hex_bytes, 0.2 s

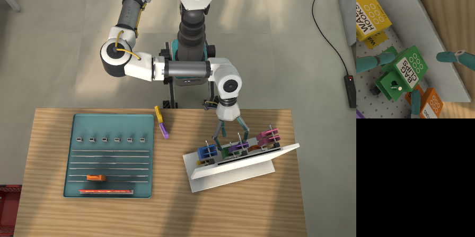R 197 1026 221, 12 84 -52, 75 27 61, 74, tips 0 -44 199, 37 22 199, -38 22 200. Base. Camera 1139, 0 95 30, 100 0 0

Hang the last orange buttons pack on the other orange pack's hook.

97772E713800800800934800800800800800800800800800800800800
